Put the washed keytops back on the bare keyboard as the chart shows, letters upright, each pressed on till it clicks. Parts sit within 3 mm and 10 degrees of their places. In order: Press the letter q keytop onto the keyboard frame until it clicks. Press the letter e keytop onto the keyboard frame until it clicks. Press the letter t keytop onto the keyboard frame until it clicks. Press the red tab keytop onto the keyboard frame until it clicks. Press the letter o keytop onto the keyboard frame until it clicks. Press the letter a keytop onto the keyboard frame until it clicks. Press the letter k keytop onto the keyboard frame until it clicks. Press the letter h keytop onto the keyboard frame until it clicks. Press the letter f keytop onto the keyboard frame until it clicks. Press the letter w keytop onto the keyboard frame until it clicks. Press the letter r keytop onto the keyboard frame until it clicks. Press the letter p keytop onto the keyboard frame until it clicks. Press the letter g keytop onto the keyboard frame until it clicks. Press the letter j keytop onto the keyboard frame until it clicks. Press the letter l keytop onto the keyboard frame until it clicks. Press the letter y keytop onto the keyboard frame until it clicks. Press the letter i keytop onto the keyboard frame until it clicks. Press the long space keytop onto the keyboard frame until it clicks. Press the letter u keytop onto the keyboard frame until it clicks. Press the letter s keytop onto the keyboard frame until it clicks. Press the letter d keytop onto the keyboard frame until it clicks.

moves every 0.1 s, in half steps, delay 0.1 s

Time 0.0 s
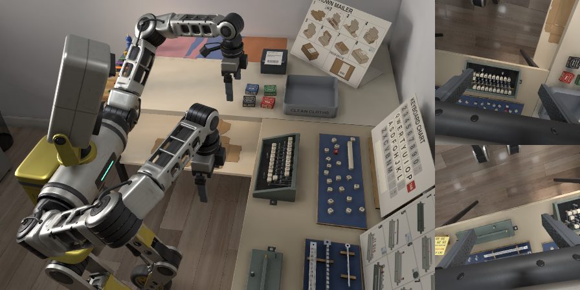C544 R480698417500600500523500597110e439655358 L498690509500600500523500597110e433649539

hold
B501500502
B502500508
B504500516
B506500525
B509500533
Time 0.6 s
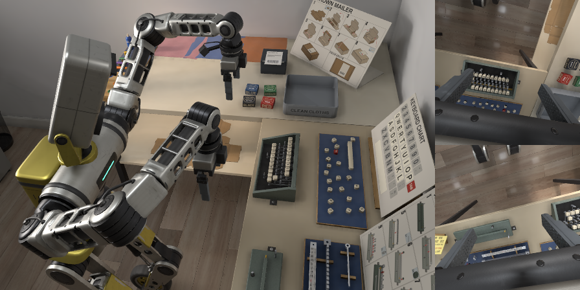C544 R481698419500600500521500598110e442655359 L497690512500600500520500598110e432649540

R501500502 L499500503 B511500540
B512501547
B514501554
B516501561
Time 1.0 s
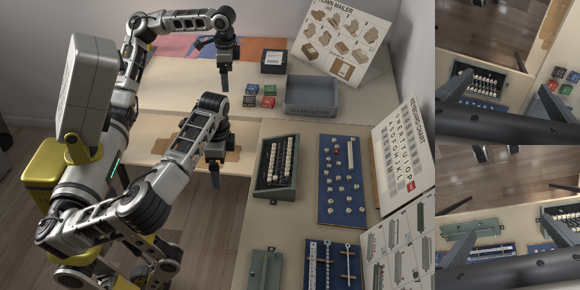C544 R487698430500600500509500600110e454655366 L491690524500600500509500600110e423649544

B517501566
B518501571
R499500503 L498500501 B519501575
B521501579
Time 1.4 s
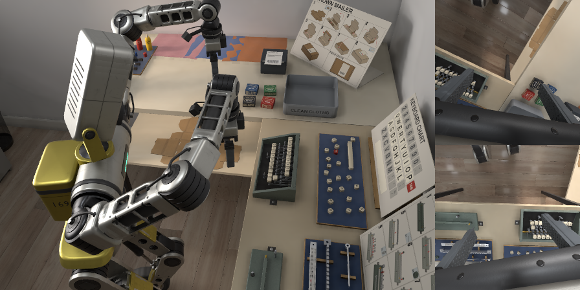C544 R493698449500600500490500599110e474655381 L479690543500600500490500599110e409650549

B522502581
B522502583
B522502584
B522502585
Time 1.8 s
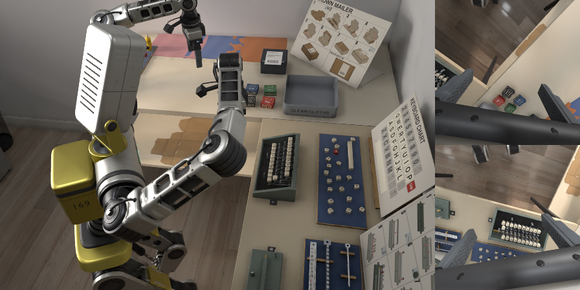C544 R496698475500600500467500594110e493655404 L460690562500600500466500594110e390650552

B521502585
B521502583
B521501581
B520501578
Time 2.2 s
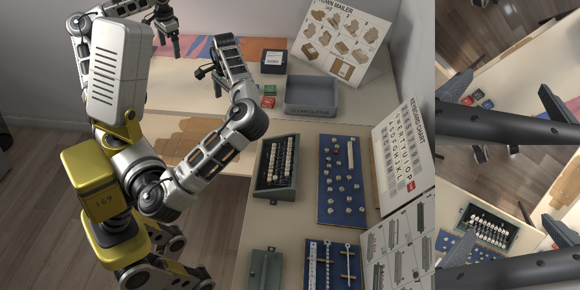C544 R491698501500600500444500583110e507655432 L435690577500600500444500583110e370650549

B519501574
B518501569
B517501565
B516501559
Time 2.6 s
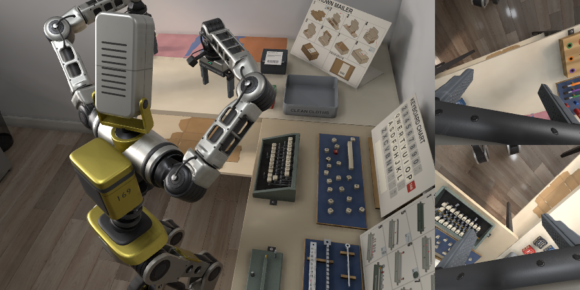C544 R483698523500600500427500569110e513655458 L411690584500600500427500568110e354650543

B514501553
B512501546
R501500497 L502500499 B510500538
B508500530
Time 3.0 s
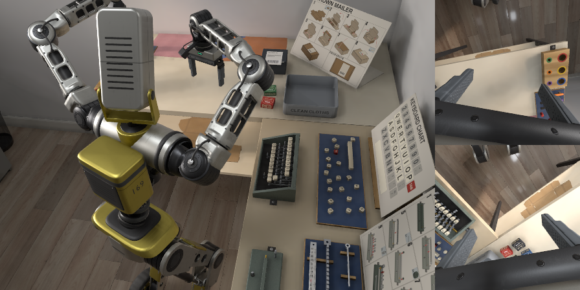C544 R473698537500600500417500556110e513655478 L393690586500600500417500556110e342650537

B505500522
B503500515
R502500499 L500500500
L503500501 B502500497
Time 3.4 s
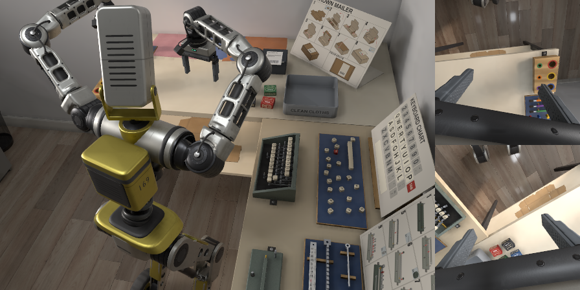C544 R468698543500600500413500550110e513655487 L385690586500600500413500550110e338650533

B505500487
B509500477
B512500466
L503500501 B515499457
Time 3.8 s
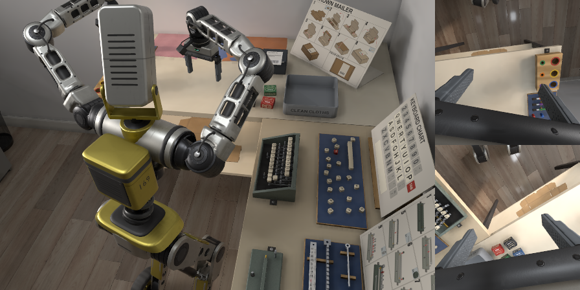C544 R472698543500600500415500553110e515655486 L390690589500600500415500553110e342649537

R502500499 B519499449
B522499441
B524499434
L503500501 B525498428
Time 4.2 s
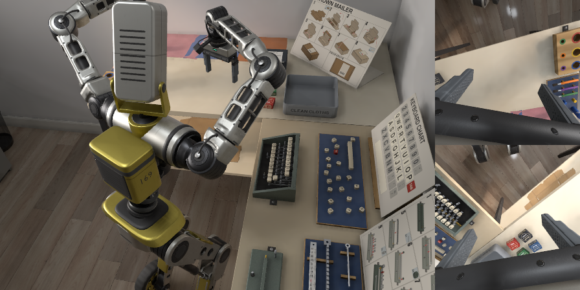C544 R489698541500600500424500565110e523655478 L415690598500600500424500565110e360649555

B526498424
R502500499 B528498421
B529498419
B529498418
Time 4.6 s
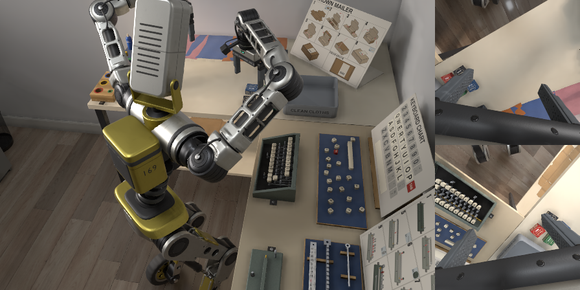C544 R514698532500600500440500580110e533655464 L454690605500600500440500580110e390649575

B529498418
B528498420
B527498423
B526498428
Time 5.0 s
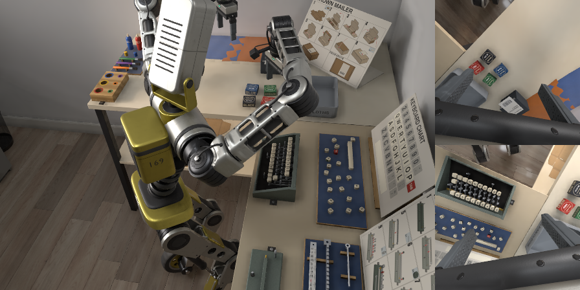C544 R535698520500600500458500591110e539655447 L492690604500600500458500591110e428649589

B524498434
B521499441
B518499448
B515499457
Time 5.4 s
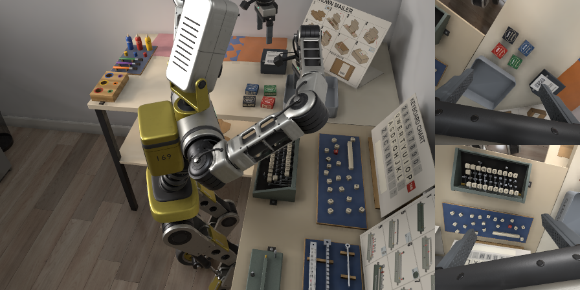C544 R554698502500600500480500598110e542655432 L532690593500600500480500598110e461649593

L498500501 B512500466
B508500476
L497500502 B505500486
R498498504 L497500502
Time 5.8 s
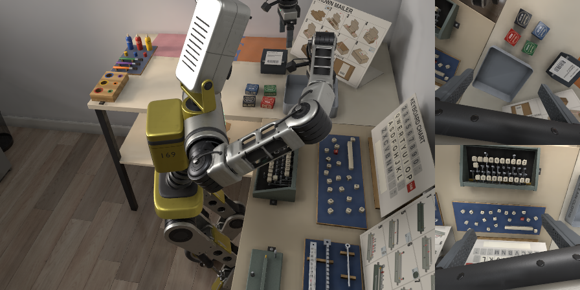C544 R561698492500600500491500600110e541655424 L549690586500600500490500600110e478649593

hold
hold
hold
hold
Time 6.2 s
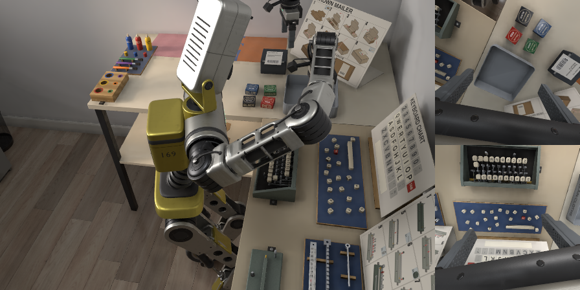C544 R562698492500600500491500600110e541655424 L550690585500600500491500600110e479649593

hold
hold
R506514491500514500460
R514532478500530500460
R523554463500550500460
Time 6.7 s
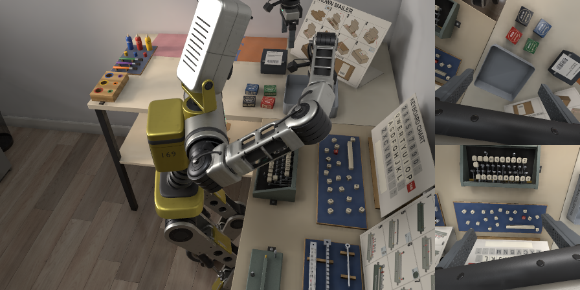C544 R562699491500600500495500600102e541655423 L550690585500600500491500600110e479649593

R531572453500564500460
R537586444500576500460
R539592440500584500488e504522452
R540594437500588500500e502522456
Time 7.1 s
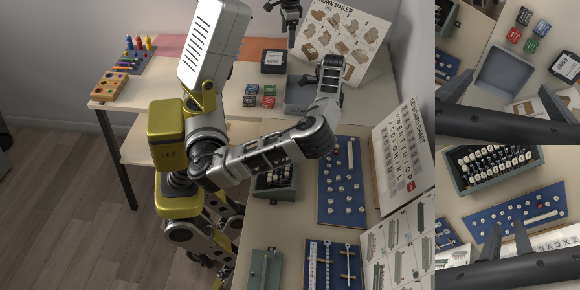C544 R568713482500600500539500592022e543660414 L550690585500600500491500600110e479649593

R540592437500588500500e504526459
R542594436500588500500e506532462
R542596436500588500500e506532470
R540596437500588500500
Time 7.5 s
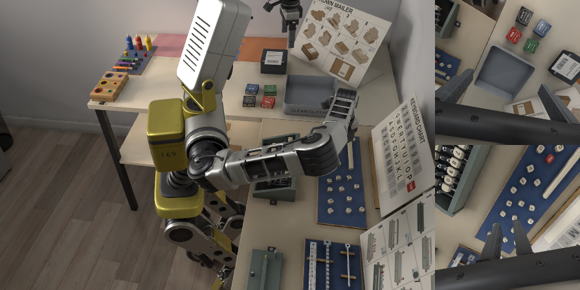C544 R577733468500600500587500550020e544665405 L550690585500600500491500600110e479649593

R539592440499586498500
R536582445499578498500
R529568454499566498500
R521548467500546500500
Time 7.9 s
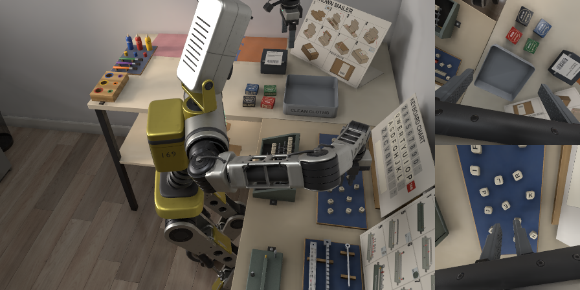C544 R585753456500600500600500490020e546673401 L550690585500600500491500600110e479649593

R514528481502528499500
R506512491
R502504499499504498500
R500500500
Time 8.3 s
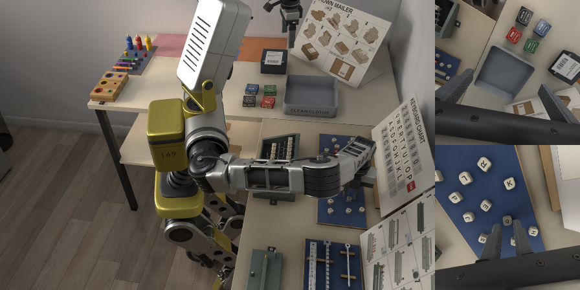C544 R588760451500600500594500467020e546677399 L550690585500600500491500600110e479649593

hold
hold
hold
R500514500
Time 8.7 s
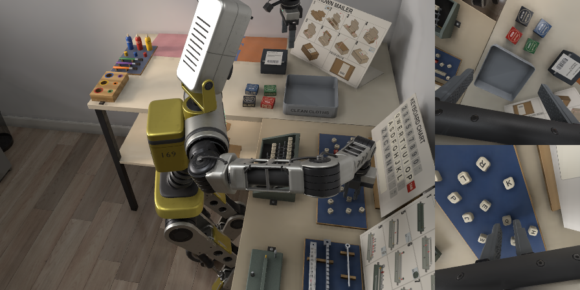C544 R588760451500600500594500466020e546677399 L550690585500600500491500600110e479649593

R501526502
R498522501
R498508501500500500480
hold
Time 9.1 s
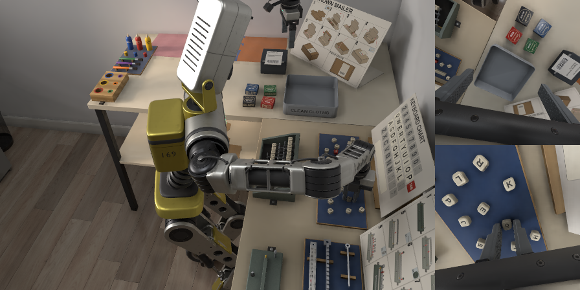C544 R588764451500600500594500466020e547678400 L550690585500600500491500600110e479649593

hold
hold
R500498500
R500484500
R499472503
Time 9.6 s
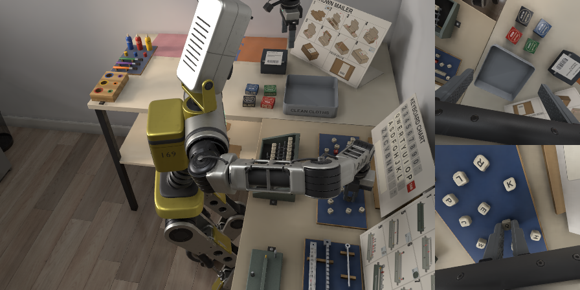C544 R588764451500600500594500466014e547678400 L550690585500600500491500600110e479649593

R490474514500510500500e496480505
R477482530500522500500e499476517
R461480553500534500500e500470529
R447474569500544500500e499466539
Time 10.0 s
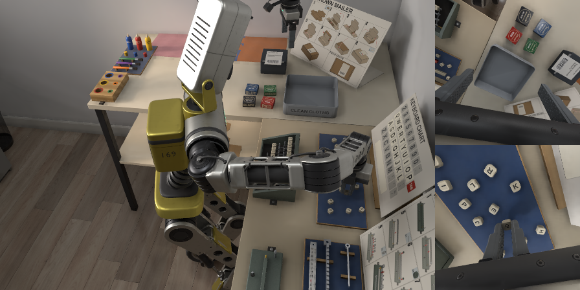C544 R585759455500600500590500456014e547675401 L550690585500600500491500600110e479649593

R437462583501554502500e497458550
R430454590501560502500
R428452594500562500500
R428460594500564500500
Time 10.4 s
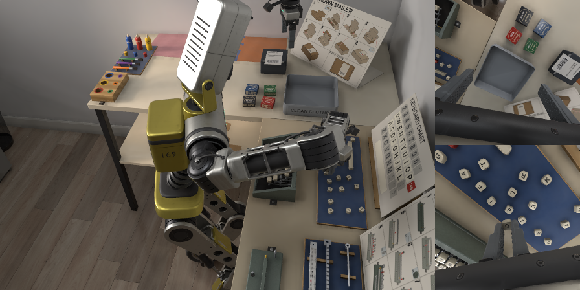C544 R571750473500600500566500425014e546666411 L550690585500600500491500600110e479649593

R429474593501564502500
R429488593501564502500
R429496593500562500500
R430498590500562500500
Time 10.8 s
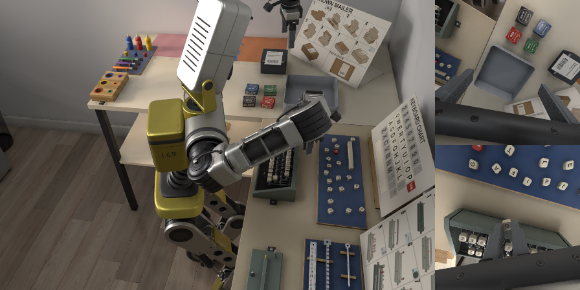C544 R556745493500600500525500403014e543658428 L550690585500600500491500600110e479649593

R437498583500556500500
R447500569501546502500
R464506548503532501500
R478512529502520499500
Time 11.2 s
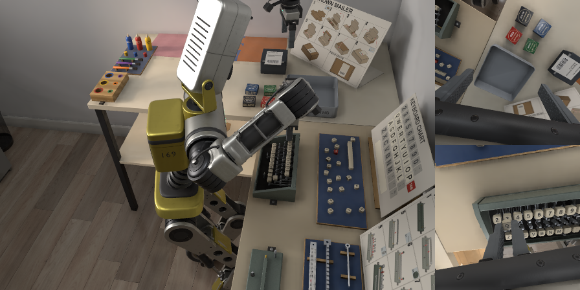C544 R544745509500600500488500401014e538655446 L550690585500600500491500600110e479649593

R490522514500510500500
R496528505
R500522500
hold
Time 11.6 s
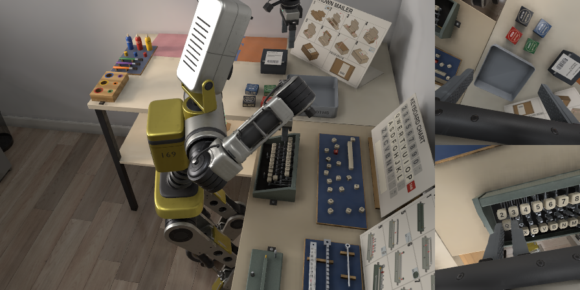C544 R542750512500600500481500402014e537656451 L550690585500600500491500600110e479649593

hold
hold
R500502500e507506496
R497508499e511512495
R497510499e512516497
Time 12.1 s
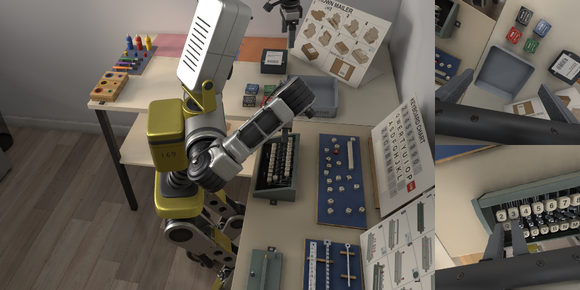C544 R542751512500600500482500402014e537657451 L550690585500600500491500600110e479649593

R500512500e509514499
R500518500e507514503
R500522500e506514506
R500512500
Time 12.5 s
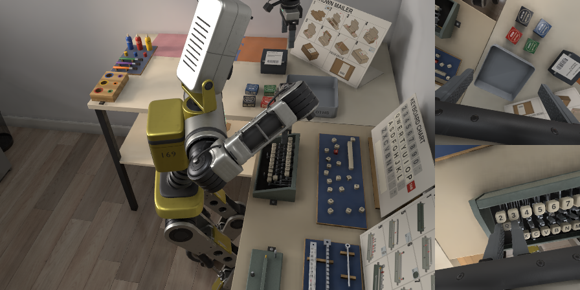C544 R542753512500600500482500402014e539660450 L550690585500600500491500600110e479649593

R500498500
R500496500
hold
hold
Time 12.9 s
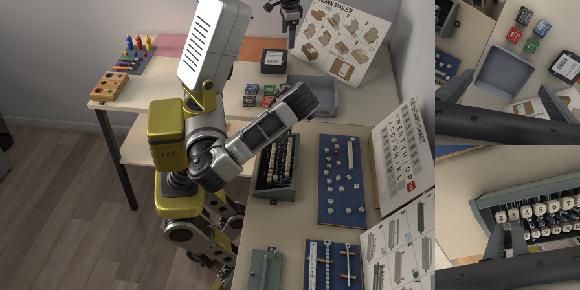C544 R542753512500600500482500402014e539660450 L550690585500600500491500600110e479649593

hold
R500496500500500500510
R500496500500500500506
hold
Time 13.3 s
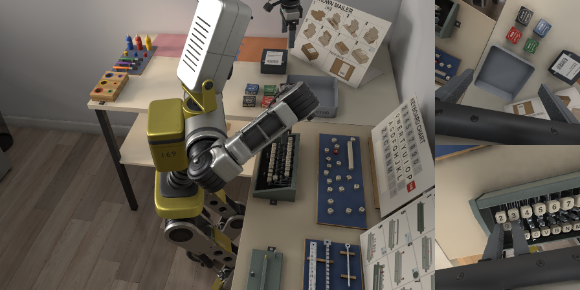C544 R542753512500600500482500402024e539660450 L550690585500600500491500600110e479649593

hold
R500498500
R500486500
R501474497500498500500
R512476485500484500500
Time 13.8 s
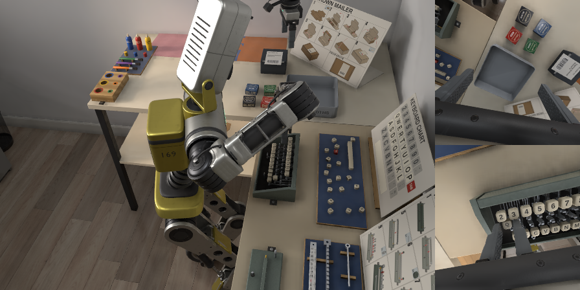C544 R542751512500600500482500402020e539659450 L550690585500600500491500600110e479649593

R526486471500464500500
R544494451500440500500
R559498434500420500500
R569500420500406500500
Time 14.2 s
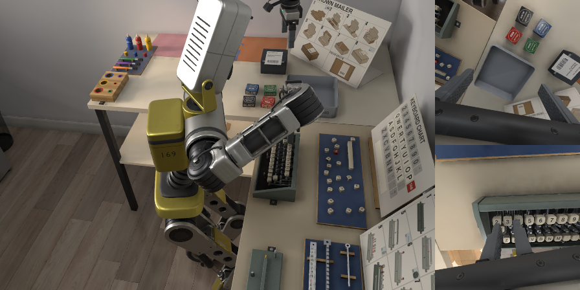C544 R547747506500600500507500400020e542659442 L550690585500600500491500600110e479649593

R575502414500396500500
R577512410500390500500
R580524411499390498500
R578540412499392498500e511546433
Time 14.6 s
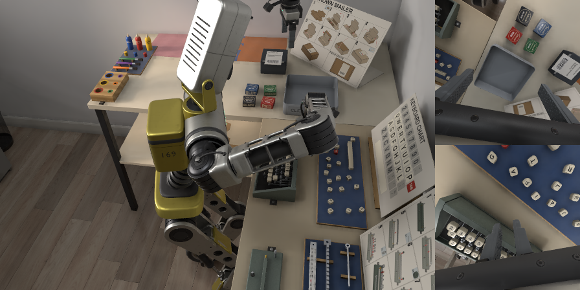C544 R562748488500600500572501431020e548667422 L550690585500600500491500600110e479649593

R574552417500396500500e507548442
R567548424500406500500
R557536434500418500500
R543520452499440498500
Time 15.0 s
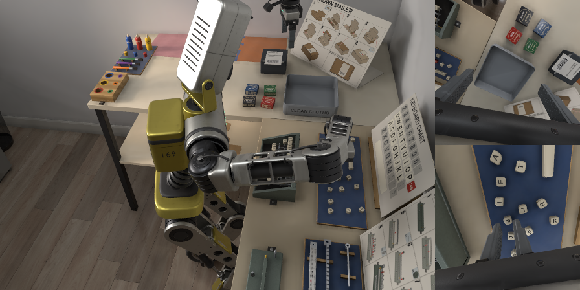C544 R578758470499600500600501498020e550677409 L550690585500600500491500600110e479649593

R526508471499462498500
R513502487500480500500
hold
hold
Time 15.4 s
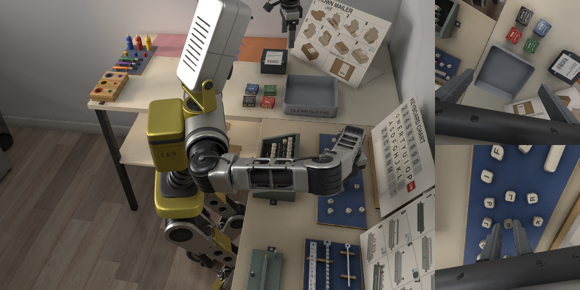C544 R585760463500600500596500530020e549681405 L550690585500600500491500600110e479649593

hold
hold
R500512500
R500524500
R500522500
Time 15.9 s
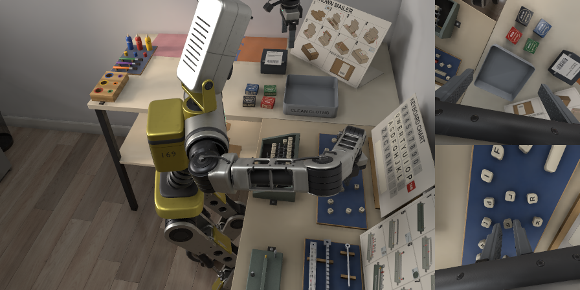C544 R585761463500600500595500530020e549682405 L550690585500600500491500600110e479649593

R500510500499500498480
hold
hold
hold
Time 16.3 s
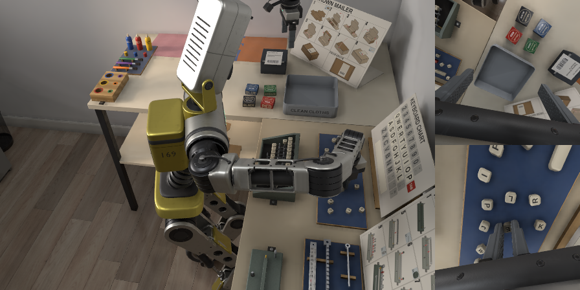C544 R585764463500600500595500530014e550683405 L550690585500600500491500600110e479649593

R500496500
R500484500
R497472502500498500500
R483472514500490500500
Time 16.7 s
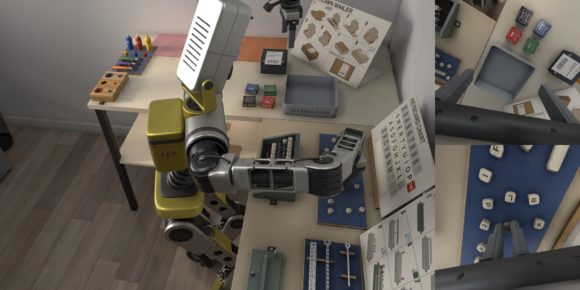C544 R585762463500600500595500530014e550682405 L550690585500600500491500600110e479649593

R467476529501478502500
R443464552501460502500
R423446568500448500500e497462528
R409440580500438500500e497456543
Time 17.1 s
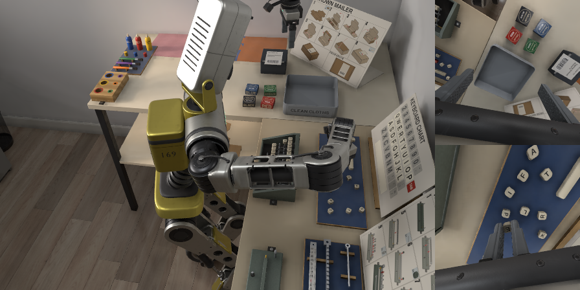C544 R576755471500600500587500550014e549679406 L550690585500600500491500600110e479649593

R401444585500432500500
R398466589498430501500
R400488588498432501500
R411500579501438502500
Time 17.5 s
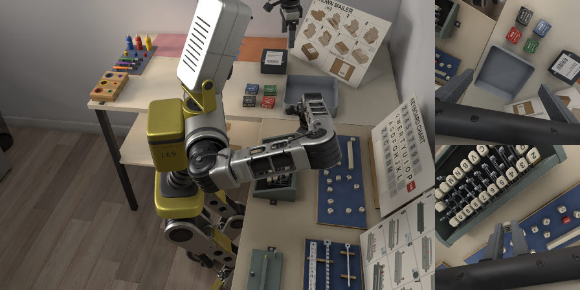C544 R555745489501600499552500585014e549671418 L550690585500600500491500600110e479649593

R426502566501448502500
R446506545501464502500
R467512529501478502500
R486522514
